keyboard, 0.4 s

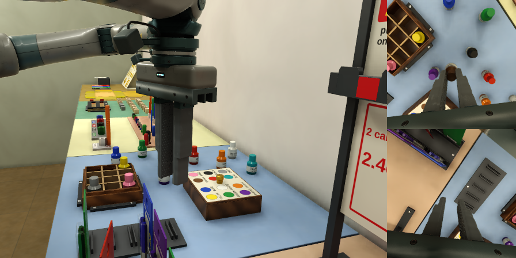R -27 185 440, 0 100 0, -69 0 72, 26. L -79 221 827, 1 100 0, 26 -1 97, 19. Base. Camera 353, 1 25 97, 100 -3 0

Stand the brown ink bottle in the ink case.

L> a49 f2 s79 e10 x19
